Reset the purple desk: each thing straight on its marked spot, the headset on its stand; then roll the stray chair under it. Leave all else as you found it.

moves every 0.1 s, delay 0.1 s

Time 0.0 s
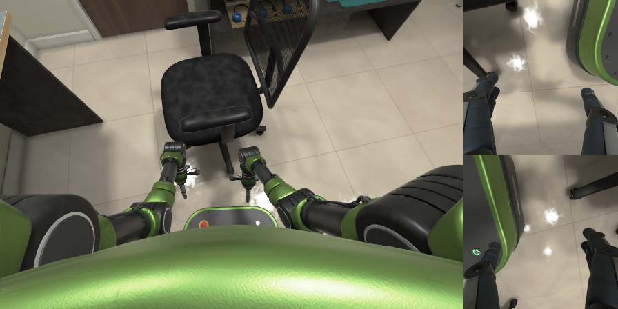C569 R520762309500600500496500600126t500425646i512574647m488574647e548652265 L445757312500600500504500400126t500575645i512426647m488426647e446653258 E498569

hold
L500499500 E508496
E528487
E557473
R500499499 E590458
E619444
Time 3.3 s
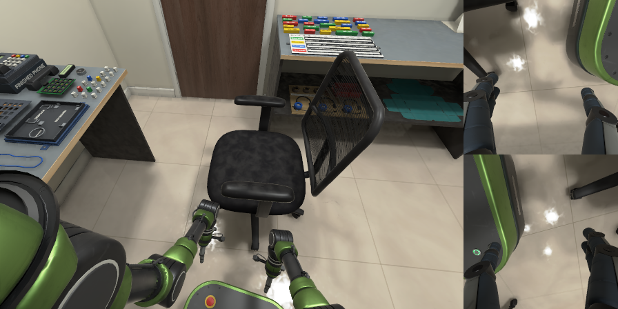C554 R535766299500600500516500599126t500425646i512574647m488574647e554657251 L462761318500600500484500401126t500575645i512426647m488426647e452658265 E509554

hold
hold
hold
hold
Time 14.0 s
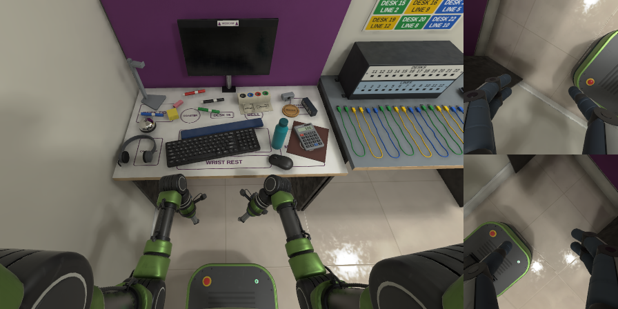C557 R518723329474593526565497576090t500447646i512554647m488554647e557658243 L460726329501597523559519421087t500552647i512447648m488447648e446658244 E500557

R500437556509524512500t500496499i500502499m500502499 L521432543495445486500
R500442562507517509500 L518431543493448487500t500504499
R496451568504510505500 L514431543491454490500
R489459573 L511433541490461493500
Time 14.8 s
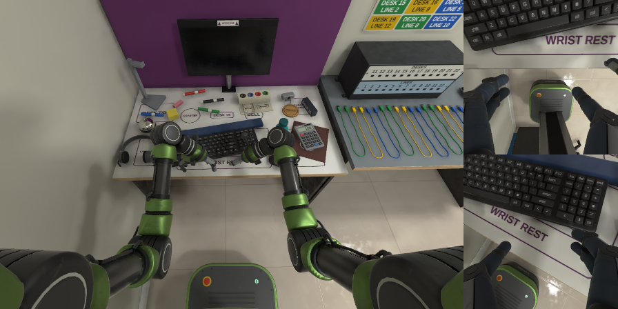C557 R511694373471587541582500557096t500443646i512556647m488556647e553653272 L469686353501600503600500494100t500559646i512442646m488442646e447655267 E500557

R467485560
R472488547
R483493528
R492496512
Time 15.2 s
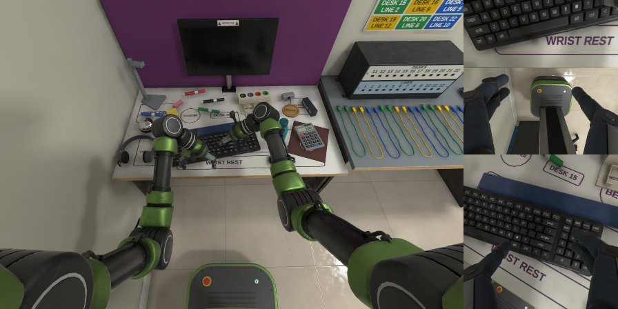C557 R500689395471587541582500557097t500443646i512556647m488556647e546640297 L469685353500600500600500494100t500560646i512442646m488442646e448653271 E500557

hold
hold
hold
hold
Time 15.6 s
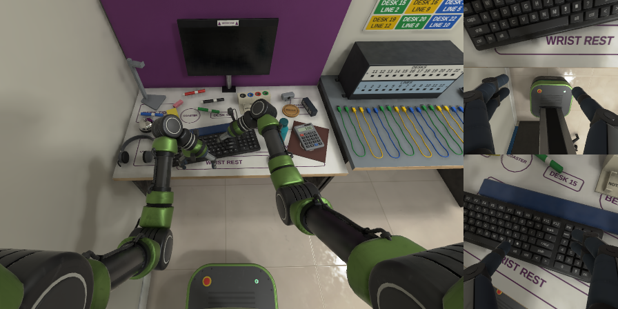C557 R499689395471587541582500557097t500443646i512556647m488556647e546639298 L469685354500600500600500494100t500559646i512442646m488442646e448653271 E500557

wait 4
B502500499
B507499496
B514498493
B522497489
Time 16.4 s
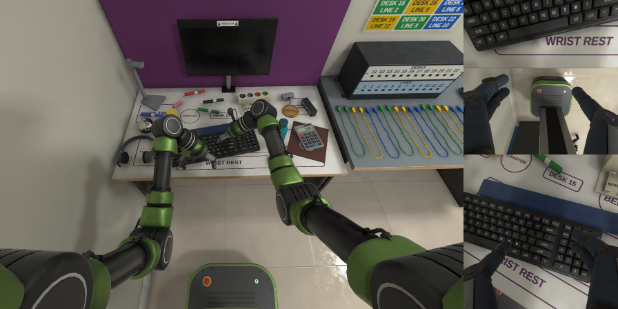C557 R499688396471587541582500557097t500443646i512556647m488556647e546639298 L469685354500600500600500494100t500559646i512442646m488442646e448653272 E500557

L501500502 B530496484
B537495480
B542494478
R501499499 B547493475
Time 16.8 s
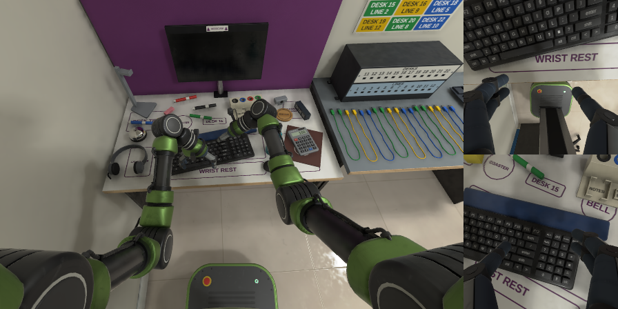C557 R499689396471587541582500557097t500443646i512556647m488556647e546639299 L469685354500600500600500494100t500559646i512442646m488442646e448653273 E500557

B551492473
B555492471
B557491470
B558491469
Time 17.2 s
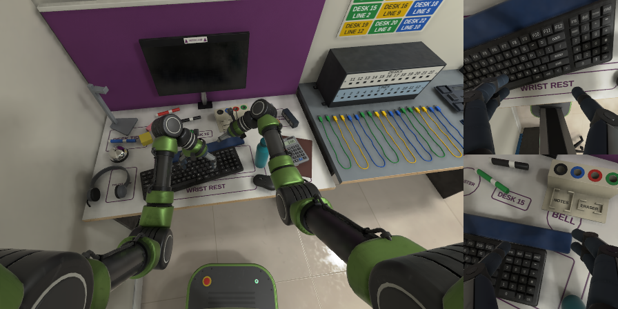C557 R499689396471587541582500557097t500443646i512556647m488556647e546639298 L469685354500600500600500494100t500559646i512442646m488442646e448653272 E500557

B557491469
B556492470
B554492471
B552492473
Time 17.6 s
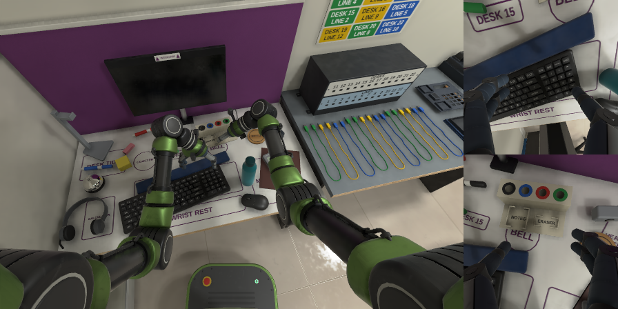C558 R499689395471587541582500557097t500443646i512556647m488556647e546639297 L469685353500600500600500494100t500559646i512442646m488442646e448653271 E500557

B547493475
B542494478
B536495480
R500498497 B530496484
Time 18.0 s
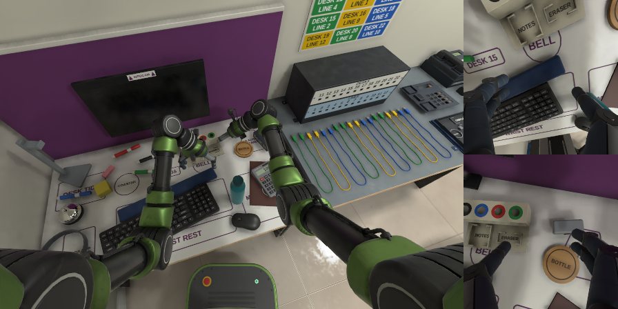C558 R499689395471587541582500557097t500443646i512556647m488556647e547639298 L468685353500600500600500494100t500559646i512442646m488442646e448653273 E500557

B522497488
B514498492
B507499496
hold
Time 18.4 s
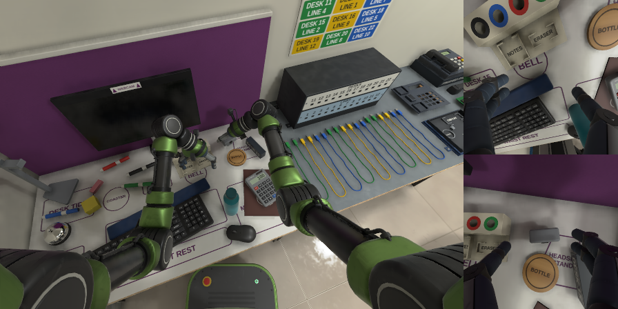C558 R499689394471587541582500557097t500443646i512556647m488556647e546640296 L468685353500600500600500494100t500559646i512442646m488442646e447653270 E500557

hold
hold
hold
hold
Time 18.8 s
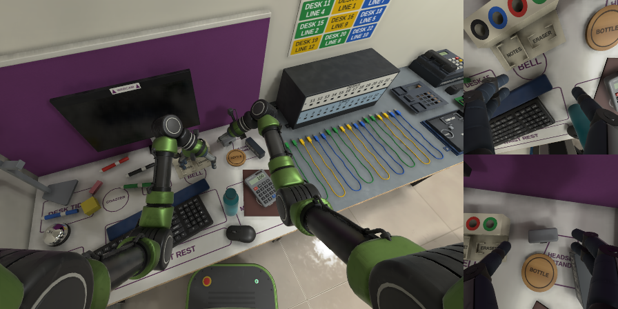C557 R499689395471587541582500557097t500443646i512556647m488556647e546640298 L469685354500600500600500494100t500559646i512442646m488442646e448653272 E500557

hold
hold
hold
hold
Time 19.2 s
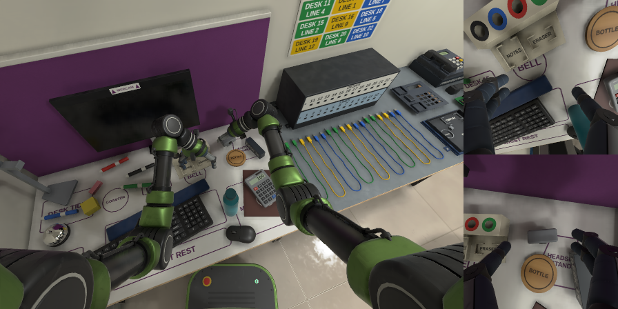C557 R499689395471587541582500557097t500443646i512556647m488556647e546639297 L469685354500600500600500494100t500559646i512442646m488442646e448653271 E500557

hold
R501505500496500497500 L486500495500492500500
R501511500493500495500 L470501490500482500500
R500515501492499494500 L449504484500468500500
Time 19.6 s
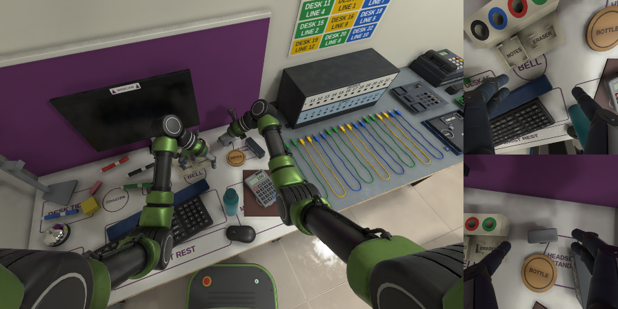C557 R499689395472587540582500557097t500443646i512556647m488556647e546639298 L468685353500600500600500496100t500560646i512442646m488442646e447653271 E500557

R499517501493499495500 L436507481500458500500
R499515502 L428512478500452500500
R499512502 L426515475500453500500
R499507501 L431516469500463501500
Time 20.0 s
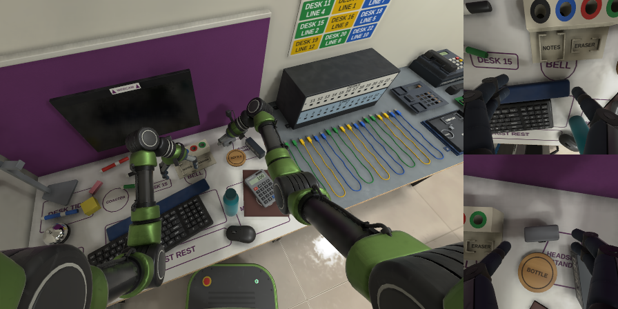C557 R499695396477592532581500558097t500443646i512556647m488556647e544634304 L448687348500600500592500539100t500560646i512442646m488442646e444656259 E500557

L437514465500475501500
L449511466500487501500
L462508471
L478504481
